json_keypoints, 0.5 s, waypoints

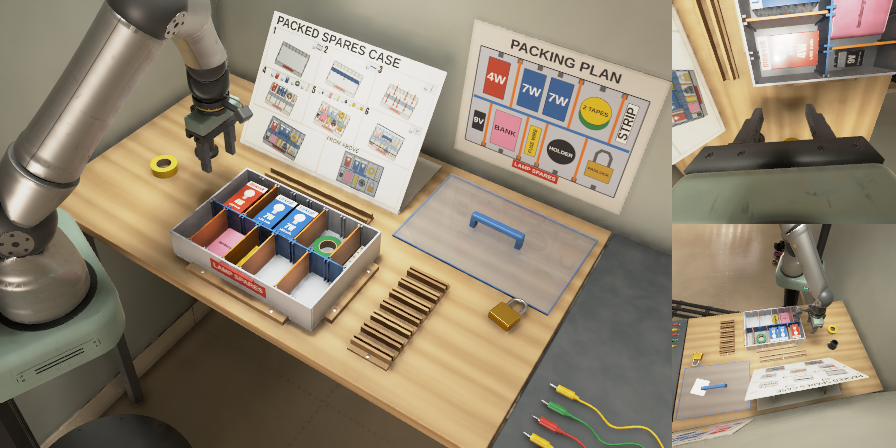R 442 172 106, -1 0 -100, -93 -36 1, 61. Base. Camera -4 -884 1016, 41 59 -70, 83 -56 1
{"arm": {"points": [443.0, 171.9, 226.1, 480.0, 186.4, 105.8, 404.6, 157.0, 106.3]}, "base": [0.0, 0.0, 0.000]}

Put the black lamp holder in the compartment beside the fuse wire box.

{"arm": {"points": [479.5, 321.9, 203.8, 514.3, 335.6, 83.6, 443.6, 308.0, 84.0]}}
